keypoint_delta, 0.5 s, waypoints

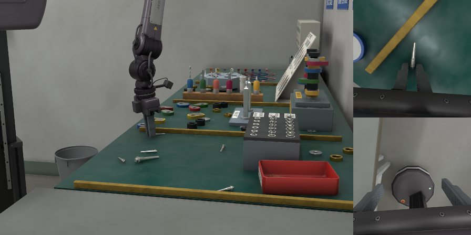R -489 307 808, 0 100 0, -99 0 -13, 110. L -89 390 1447, 10 99 6, 43 0 -90, 14. Base. Camera 1311, 0 23 97, 100 1 0

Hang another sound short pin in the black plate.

L502493503496500503507502476 B500500500
